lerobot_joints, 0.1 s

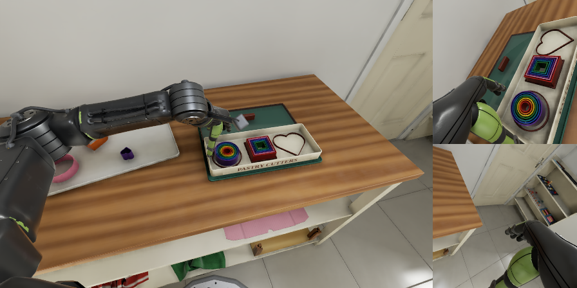R joints 80 104 -48 122 -98 91 -134, 330 -484 270, 1 0 -100, 87 -49 1, 96, tips 15 -12 123, 21 106 124, 4 106 125, -13 107 122, -28 104 102. L joints 74 37 -75 114 49 -79 59, 492 74 89, 0 0 -100, -96 27 0, 96, tips 15 9 124, 24 -103 125, 7 -102 125, -10 -40 66, -21 -39 60. Torso joints 349. Base. Head 10 48. Camera 99 11 516, 66 12 -75, 17 -98 0
{"right_j1.pos": 80.3, "right_j2.pos": 103.7, "right_j3.pos": -47.8, "right_j4.pos": 121.5, "right_j5.pos": -98.2, "right_j6.pos": 90.9, "right_j7.pos": -134.3, "right_grip.pos": 100, "right_thumb_x.pos": 14.9, "right_thumb_y.pos": -12.0, "right_thumb_z.pos": 123.1, "right_index_x.pos": 21.1, "right_index_y.pos": 105.6, "right_index_z.pos": 124.2, "right_middle_x.pos": 4.0, "right_middle_y.pos": 106.3, "right_middle_z.pos": 125.3, "right_ring_x.pos": -12.5, "right_ring_y.pos": 106.7, "right_ring_z.pos": 121.6, "right_little_x.pos": -28.1, "right_little_y.pos": 104.4, "right_little_z.pos": 102.2, "left_j1.pos": 74.2, "left_j2.pos": 36.7, "left_j3.pos": -75.4, "left_j4.pos": 113.5, "left_j5.pos": 48.8, "left_j6.pos": -79.5, "left_j7.pos": 59.2, "left_grip.pos": 100, "left_thumb_x.pos": 14.9, "left_thumb_y.pos": 8.9, "left_thumb_z.pos": 124.0, "left_index_x.pos": 23.7, "left_index_y.pos": -102.5, "left_index_z.pos": 125.4, "left_middle_x.pos": 6.7, "left_middle_y.pos": -101.6, "left_middle_z.pos": 125.4, "left_ring_x.pos": -9.8, "left_ring_y.pos": -40.3, "left_ring_z.pos": 65.7, "left_little_x.pos": -21.1, "left_little_y.pos": -38.8, "left_little_z.pos": 59.6, "t1.pos": 349.1, "forward.pos": 0.0, "left.pos": 0.0, "turn_left.pos": 0.0, "pan.pos": 9.9, "tilt.pos": 48.3}

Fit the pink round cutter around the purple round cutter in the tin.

{"right_j1.pos": 80.3, "right_j2.pos": 103.7, "right_j3.pos": -47.8, "right_j4.pos": 121.6, "right_j5.pos": -98.2, "right_j6.pos": 90.9, "right_j7.pos": -134.3, "right_grip.pos": 100, "right_thumb_x.pos": 14.9, "right_thumb_y.pos": -12.0, "right_thumb_z.pos": 123.1, "right_index_x.pos": 21.1, "right_index_y.pos": 105.6, "right_index_z.pos": 124.2, "right_middle_x.pos": 3.9, "right_middle_y.pos": 106.3, "right_middle_z.pos": 125.3, "right_ring_x.pos": -12.6, "right_ring_y.pos": 106.7, "right_ring_z.pos": 121.6, "right_little_x.pos": -28.2, "right_little_y.pos": 104.3, "right_little_z.pos": 102.2, "left_j1.pos": 72.4, "left_j2.pos": 46.9, "left_j3.pos": -73.4, "left_j4.pos": 119.1, "left_j5.pos": 51.5, "left_j6.pos": -76.3, "left_j7.pos": 54.7, "left_grip.pos": 100, "left_thumb_x.pos": 14.9, "left_thumb_y.pos": 9.0, "left_thumb_z.pos": 124.5, "left_index_x.pos": 23.6, "left_index_y.pos": -102.5, "left_index_z.pos": 125.5, "left_middle_x.pos": 6.6, "left_middle_y.pos": -101.8, "left_middle_z.pos": 125.4, "left_ring_x.pos": -9.8, "left_ring_y.pos": -40.6, "left_ring_z.pos": 65.8, "left_little_x.pos": -21.0, "left_little_y.pos": -39.4, "left_little_z.pos": 58.8, "t1.pos": 349.0, "forward.pos": 0.0, "left.pos": 0.0, "turn_left.pos": 0.0, "pan.pos": 9.9, "tilt.pos": 48.3}
